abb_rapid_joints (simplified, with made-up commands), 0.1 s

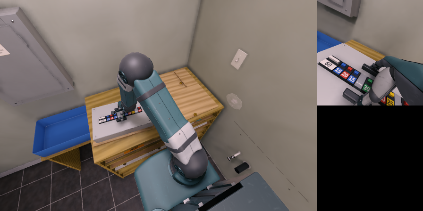R joints -17 44 118 -21 28, 565 184 109, 0 30 -95, 100 -9 -3, 96, tips 15 -12 123, 21 107 124, 4 107 126. Torso joints 748. Base. Head -24 54. Camera 7 143 870, 54 -24 -81, -41 -91 0
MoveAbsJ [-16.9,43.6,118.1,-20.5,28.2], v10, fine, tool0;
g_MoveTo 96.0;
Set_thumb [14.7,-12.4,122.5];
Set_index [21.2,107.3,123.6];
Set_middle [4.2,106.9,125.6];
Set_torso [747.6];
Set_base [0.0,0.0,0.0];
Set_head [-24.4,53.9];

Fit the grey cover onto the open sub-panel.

MoveAbsJ [-17.0,43.8,118.0,-20.5,28.2], v20, fine, tool0;
g_MoveTo 89.6;
Set_thumb [15.2,17.6,125.5];
Set_index [20.2,85.0,128.4];
Set_middle [4.4,90.8,127.1];
Set_head [-24.3,53.9];
